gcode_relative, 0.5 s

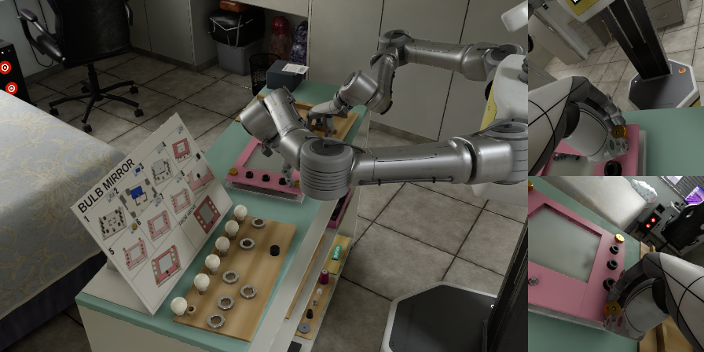R 579 -94 879, 0 1 -100, 98 -21 0, 18, tips 16 33 134, 26 67 135, 6 67 135, -11 46 60. L 572 137 879, 1 -1 -100, 84 53 0, 17, tips 16 -34 134, 26 -67 135, 6 -68 135, -11 -46 60. Base. Camera 243 1255 1740, 29 -76 -59, -93 -36 -1

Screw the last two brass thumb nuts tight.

T1 G91 G1 X-0.7 Y-0.5 Z0.0 A-0.1 B0.1 C-2.2 S3.3
T2 G91 G1 X-0.6 Y0.2 Z-0.1 A-0.2 B0.1 C-2.2 S2.7
T2 M100 (thumb) -1.0 0.9 0.0
